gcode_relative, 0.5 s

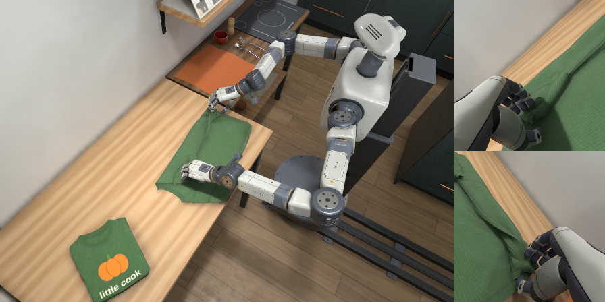R 574 152 832, 26 17 -95, 80 51 31, 36, tips 15 21 124, 21 73 126, 4 72 125, -13 73 121, -28 75 109. L 528 508 831, 31 3 -95, -94 12 -31, 37, tips 15 -21 124, 21 -72 125, 4 -72 126, -12 -73 122, -27 -75 109. Base. Camera 252 1053 1917, 15 -54 -83, -93 -37 7

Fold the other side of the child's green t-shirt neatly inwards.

T1 G91 G1 X-8.1 Y0.1 Z3.8 A-0.1 B0.5 C-0.5 S36.4
T2 G91 G1 X-11.8 Y0.6 Z5.8 A-0.2 B1.0 C-0.5 S37.3
